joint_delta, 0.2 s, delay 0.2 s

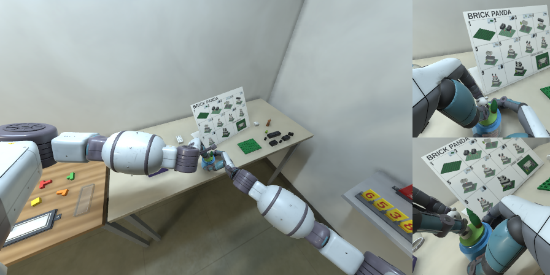R joints 29 37 -48 111 3 -30 107, 618 12 35, 23 83 -50, 96 -26 0, 72, tips 22 10 153, 30 101 155, 6 104 155. L joints 87 43 -103 125 15 -76 135, 609 28 116, 25 -42 -87, -89 -45 -4, 0, tips 23 -44 153, 24 -74 155, 9 -56 78. Torso joints 532. Head 3 45. Camera 154 4 691, 71 4 -71, 5 -100 0

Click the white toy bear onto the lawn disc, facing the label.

R500500501502500499500485t501525498i500484498m500492499 L502501504504507496496499t500487496i502514496m500500500
